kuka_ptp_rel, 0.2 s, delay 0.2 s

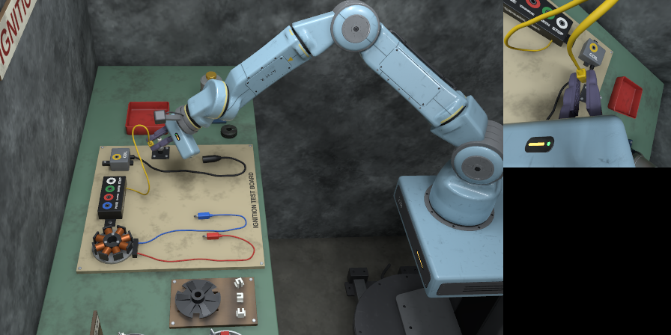R joints 28 50 29 85 57 -8 56, 796 -106 96, 81 1 -59, 45 -67 60, 10. Torso joints 493. Camera 668 916 977, -7 -72 -69, -100 6 4

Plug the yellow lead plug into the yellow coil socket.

PTP_REL {A1 3.25, A2 6.53, A3 9.09, A4 -2.79, A5 -2.87, A6 -6.36, A7 13.00}
GRIP(0.0)
